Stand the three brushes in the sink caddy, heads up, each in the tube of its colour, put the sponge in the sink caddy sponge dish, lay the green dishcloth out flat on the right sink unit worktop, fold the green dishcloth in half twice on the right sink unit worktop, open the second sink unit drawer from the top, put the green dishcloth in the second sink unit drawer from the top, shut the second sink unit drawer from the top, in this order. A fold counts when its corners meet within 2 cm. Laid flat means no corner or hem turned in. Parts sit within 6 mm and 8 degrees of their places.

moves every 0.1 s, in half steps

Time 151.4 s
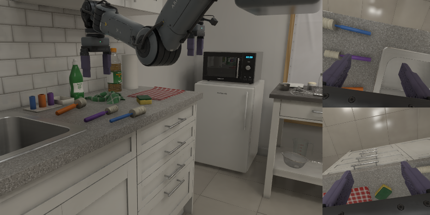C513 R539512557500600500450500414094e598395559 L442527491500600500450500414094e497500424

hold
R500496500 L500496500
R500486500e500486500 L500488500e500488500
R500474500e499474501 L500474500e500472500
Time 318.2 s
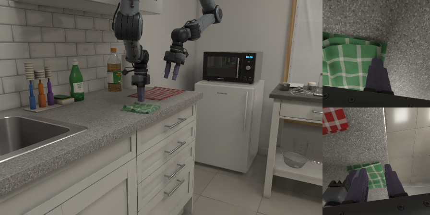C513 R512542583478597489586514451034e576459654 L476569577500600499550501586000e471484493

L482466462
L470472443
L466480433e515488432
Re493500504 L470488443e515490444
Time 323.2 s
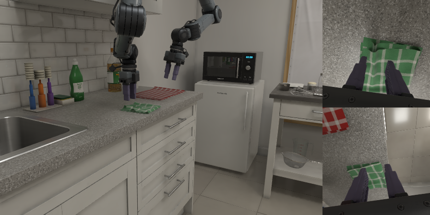C513 R512542582478597489586514451034e576459654 L464564558500600500550500586038e474481474

L467520512
L467526512
L479524510
L490518504
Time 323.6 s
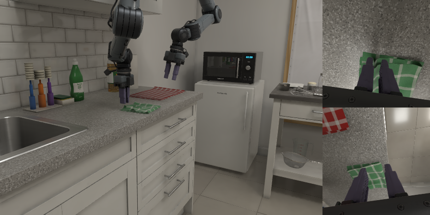C513 R512542583478597489586514451034e576459654 L457569560500600500550500586014e472482478

L497518503
L499518501
L501518501
L503516503
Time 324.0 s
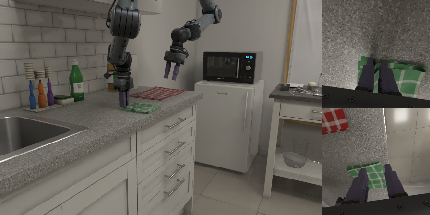C513 R512542583478597489586514451034e576459654 L457573560500600500551500586014e470482480

L501512504
L500508503
L501506501
L501504501500500500506
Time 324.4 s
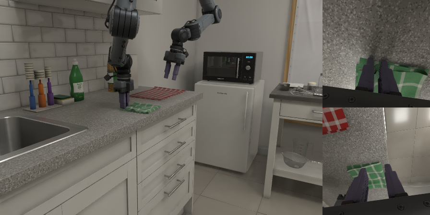C513 R512542582478597489586514451034e576459654 L457575561500600500551500586014e469482481

L501502499
L499502496500498500512
L497504494
L499504493500500500518
L499502493
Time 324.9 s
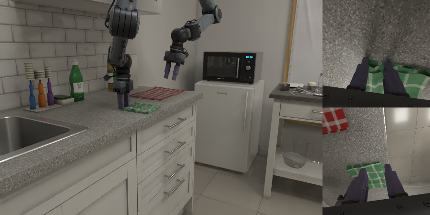C513 R512542582478597489586514451034e576459654 L457575560500600500550500587032e469482480

L499502496500500500507
L499502493
L499502493e506500497
Le506500497
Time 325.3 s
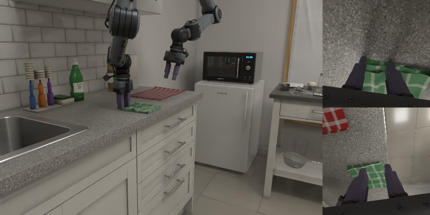C513 R512542583478597489586514451034e576459654 L456575559500600500550499587039e470482479

hold
hold
L499496499
L499488499499502501500
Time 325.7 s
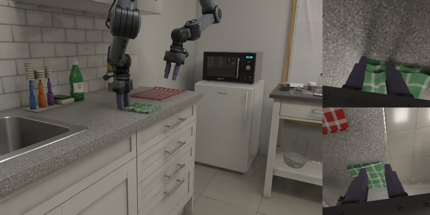C513 R512542583478597489586514451034e576459654 L456574559500600500550500587039e470482479

L500476497
L506466497
L521464493
L536468491
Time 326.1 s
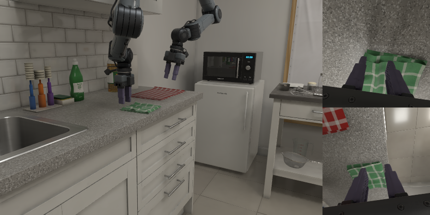C513 R512542583478597489586514451034e576459654 L459567558500600500551500586039e472482476

L537478489
L527488493
L514494495
hold
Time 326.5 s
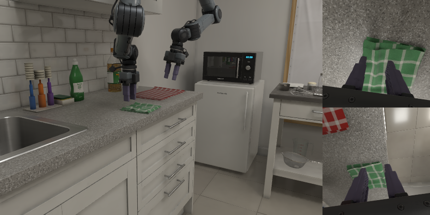C513 R512542583478597489586514451034e576459654 L464564556500600500551500586039e474481473

hold
hold
L497506494500500500461
L493514487
L490522481
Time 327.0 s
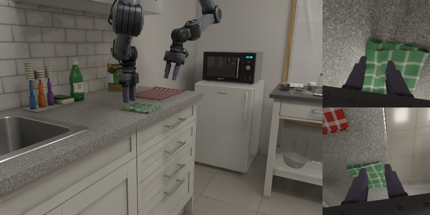C513 R512542583478597489586514451034e576459654 L463567554500600500550500586039e472480472

L492526480
L495522486
L497516494
L500516500
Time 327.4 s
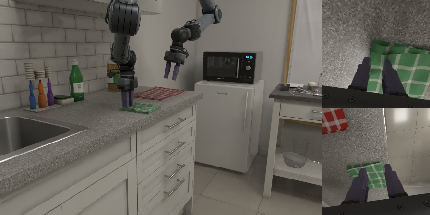C513 R512542583478597489586514451034e576459654 L462571552500600500551500586013e470480471

L500520500
L500518500e504502507
L501512501e507502507
L501506501e501502504
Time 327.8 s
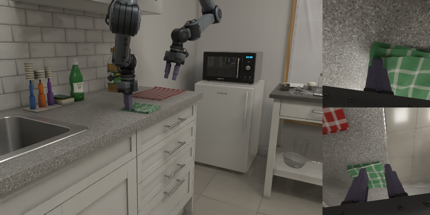C513 R512542583478597489586514451034e575459654 L463574552500600500551500586000e471480472

L497502503500500500500e499502504
L494502506e498502507
L491502508
L489500508
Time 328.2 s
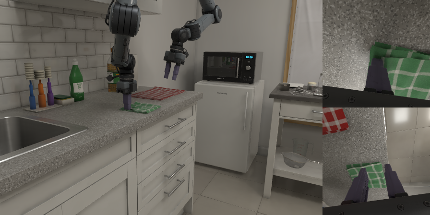C513 R512542583478597489586514451034e576459654 L461574554500600500551500586000e470480474

L490500507
L490500507
L493500507
L496498504
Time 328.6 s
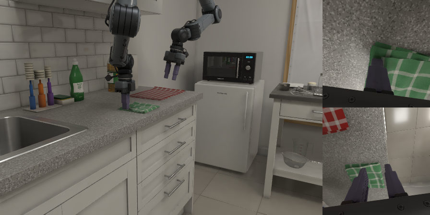C513 R512542583478597489586514451034e576459654 L459574555500600500550500586000e470481475

L499494501
L500482500
L501472499
L503474500
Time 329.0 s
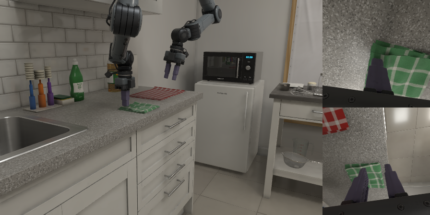C513 R512542583478597489586514451034e576459654 L459570555500600500550500586000e471481474

L507480502500500500534
L515476507
L522474509
L524480507
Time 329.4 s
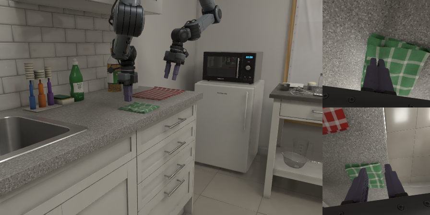C513 R512542583478597489586514451034e576459654 L463565556500600500551500586010e473481473

L518488505
L510494502
hold
hold
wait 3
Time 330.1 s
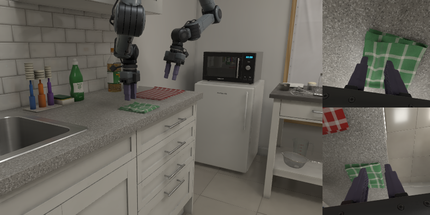C513 R512542583478597489586514451034e576459654 L465563557500600500550500586034e474481473

L500500500499496499503
L500500500499488499500
L500500500501478499500
L499500499501472499500
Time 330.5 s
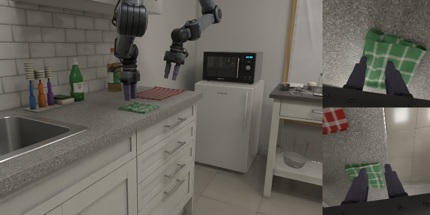C513 R512542583478597489586514451034e576459654 L465563557501600500542500591037e476481473

L499500499500468497500
L499500501501466499500
L499500499501464499500
L497500497500464497500
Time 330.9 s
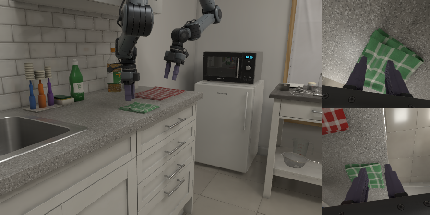C513 R512542583478597489586514451034e576459654 L465563557502600501517499598037e481481473

L499498499500466497500
L500498500500466500500
L499500499500464500500
L499500499500464497500
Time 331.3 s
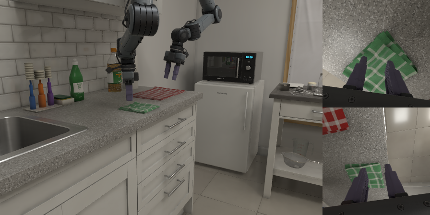C513 R512542583478597489586514451034e576459654 L464563556503600502490499600037e485480473

L500500500500466497500
L497500500501466499500
L497500500501464499500
L499500499501464499500e527498505
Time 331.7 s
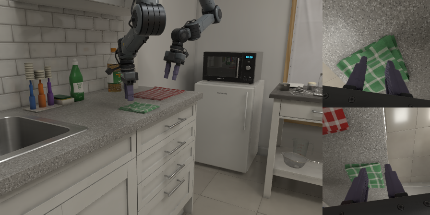C513 R512542582478597489586514451034e576459654 L464563556505600504464498593037e490480473

L500500500501466499500
L500498500500466497500
L496498499499464499500
L497500500501464499500
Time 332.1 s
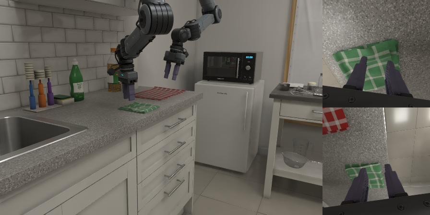C513 R512542583478597489586514451034e576459654 L464563556505600505440499580037e496480475

L499500499501466499500
L499500499500466497500
L497500500500466497500
L499500501500470500500
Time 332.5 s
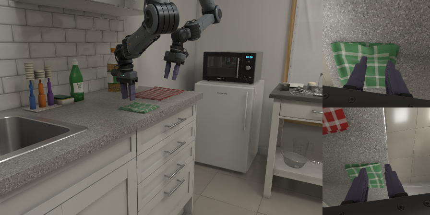C513 R512542583478597489586514451034e576459654 L463563556505600507421500561037e500479476

L500500500500478500500
L499500499500486500500
L500500500500492500500
hold
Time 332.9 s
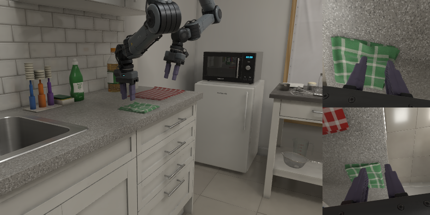C513 R512542583478597489586514451034e576459654 L463563556504600508414500550037e501479476

L500500500
hold
L500500500500500500504
L503506497
L506512494
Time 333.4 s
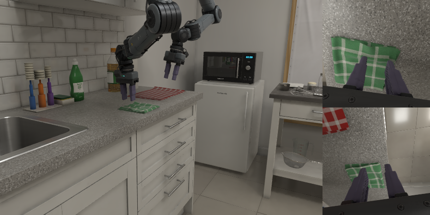C513 R512542583478597489586514451034e576459654 L463564555504600508414500550037e502479476

L510522490
L513528490
L511524492
L507518496
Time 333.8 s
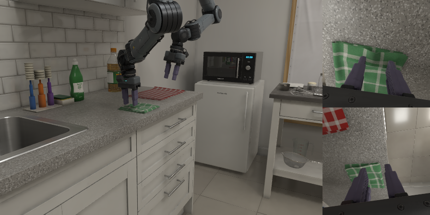C513 R512542583478597489586514451034e576459654 L466569554504600508414500550041e502478476

L503518497
L501520499
L500518500
L500514500
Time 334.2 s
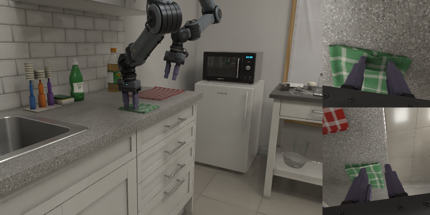C513 R512542583478597489586514451034e576459654 L466573553504600508414500550041e502479477

hold
L499502499499500499493
L496500501
L494500503500500500490
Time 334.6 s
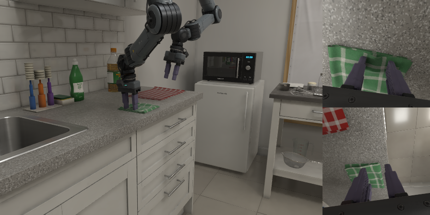C513 R512542583478597489586514451034e576459654 L465574554505600507414501550040e502479478

L494500503500500500490
L494500503500500500493
hold
L499500501
hold
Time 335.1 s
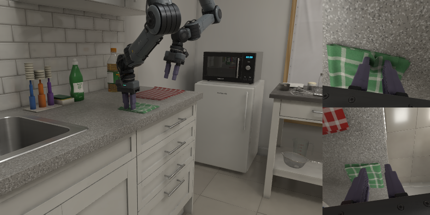C513 R512542583478597489586514451034e576459654 L464574554505600507414500550027e501479479

hold
L500502500
L500502500501502501506
L499500501
L496500501499500501512e503502506
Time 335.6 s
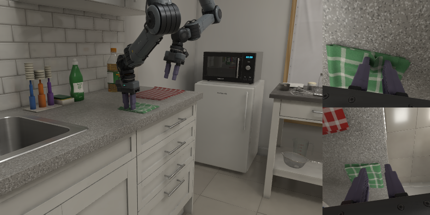C513 R512542582478597489586514451034e576459654 L464574554504600508414500551027e501479478

L493502504e503502509
L494502506500500500516e498502507
L494500503e497500503
L496500501
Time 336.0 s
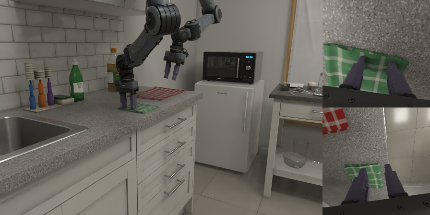C513 R512542583478597489586514451034e576459654 L463574555504600507414500551044e501480480

hold
L499500501
L500494500
L500486500
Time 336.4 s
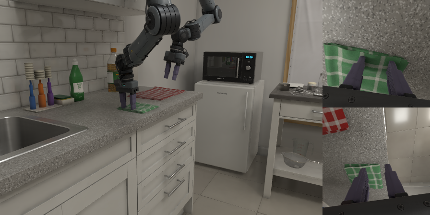C513 R512542583478597489586514451034e576459654 L463573555504600508414500551044e501480480

L500476500
L500468500
L501464499
L503464497
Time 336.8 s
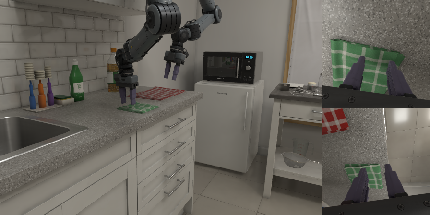C513 R512542583478597489586514451034e576459654 L463567555504600508414499551044e501479477

L504474499
L504486499
hold
hold
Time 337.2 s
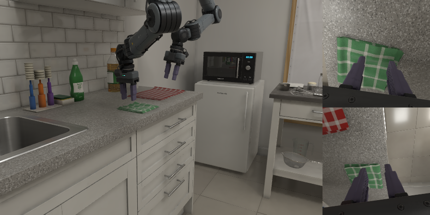C513 R512542583478597489586514451034e576459654 L464563555504600508414500551044e502478475

hold
L501512499500498500503
L503526497
L503536497
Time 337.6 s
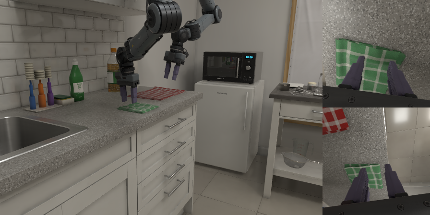C513 R512542583478597489586514451034e576459654 L464567554504600507414500550047e502478476

L501538499
L503532500501500499500
L501524501
L500514500
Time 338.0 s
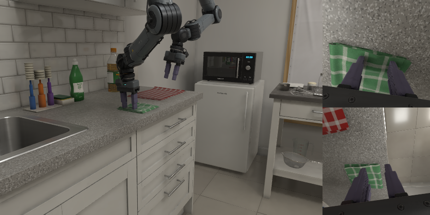C513 R512542583478597489586514451034e576459654 L464573554505600508413500550047e502479479

L499508499500500500493
L499504501
L496500504500500500490
L494500503500500500490
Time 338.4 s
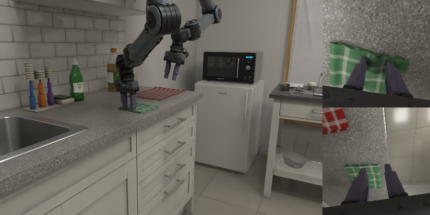C513 R512542583478597489586514451034e576459654 L463574555505600508413500550033e501479479

L494500503500500500490
L493500504
L493502504500500500497
L494502503
